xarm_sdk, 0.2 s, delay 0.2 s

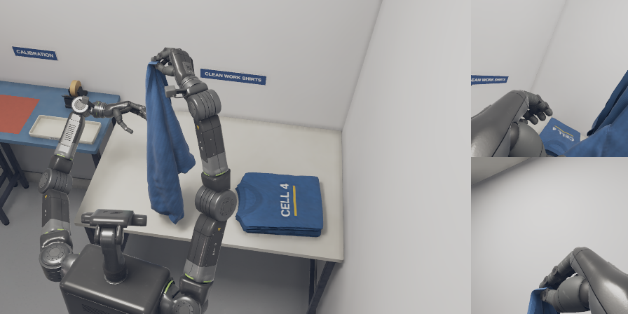R 486 31 1612, 27 87 -40, 70 10 70, 0, tips 14 41 125, 22 51 126, 5 52 126, -13 47 122, -28 49 110. L 601 199 1194, -34 -86 -37, -83 46 -31, 63, tips 15 -8 124, 21 -86 125, 4 -86 125, -12 -87 122, -27 -88 109. Base. Camera -467 -479 2444, 63 17 -76, 31 -95 4
right.set_servo_cartesian([486.1, 30.7, 1612.1, 119.6, -36.0, 144.1])
right.set_gripper_position(0)
right.move_thumb(14.1, 40.8, 125.1)
right.move_index(21.7, 50.7, 125.8)
right.move_middle(4.9, 51.5, 125.8)
right.move_ring(-12.6, 46.9, 121.8)
right.move_little(-28.1, 48.8, 109.5)
left.set_servo_cartesian([601.5, 198.8, 1193.9, -140.4, -61.3, -154.7])
left.set_gripper_position(558)
left.move_thumb(15.3, -7.7, 124.1)
left.move_index(21.0, -85.7, 125.2)
left.move_middle(4.2, -85.9, 125.2)
left.move_ring(-12.3, -86.6, 121.9)
left.move_little(-27.3, -88.0, 109.0)
base.move(0.0, 0.0, 0.0)

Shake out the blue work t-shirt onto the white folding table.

right.set_servo_cartesian([476.9, 34.2, 1625.7, 117.3, -36.3, 147.0])
right.move_thumb(19.3, 74.6, 108.5)
right.move_index(18.8, 30.9, 116.8)
right.move_middle(5.0, 42.0, 121.0)
right.move_ring(-12.6, 46.8, 121.8)
right.move_little(-27.9, 49.6, 109.5)
left.set_servo_cartesian([613.0, 184.5, 1181.8, -147.0, -74.3, -148.1])
left.set_gripper_position(534)
left.move_thumb(15.3, -9.9, 124.1)
left.move_index(21.1, -84.7, 125.2)
left.move_middle(4.2, -84.8, 125.2)
left.move_ring(-12.3, -85.8, 121.9)
left.move_little(-27.3, -87.0, 109.0)
